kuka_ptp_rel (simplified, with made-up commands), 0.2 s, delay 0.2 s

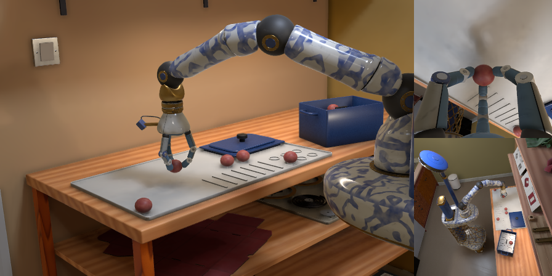R joints -37 58 -23 60 21 65 90, 609 262 65, 1 -1 -100, 27 -96 1, 35, tips 0 -26 146, 23 14 146, -20 12 146. Torso joints 579. Base. Camera -550 1172 505, 72 -65 -25, -67 -74 -4

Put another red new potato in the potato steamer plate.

PTP_REL {A1 2.68, A2 -4.67, A3 -0.62, A4 7.34, A5 -0.68, A6 -2.65, A7 -4.60}
GRIP(19.6)
SET_thumb({thumb_x 0.0, thumb_y 4.0, thumb_z -2.5})
SET_index({index_x -4.4, index_y -2.7, index_z -3.5})
SET_middle({middle_x 4.2, middle_y -2.5, middle_z -2.7})
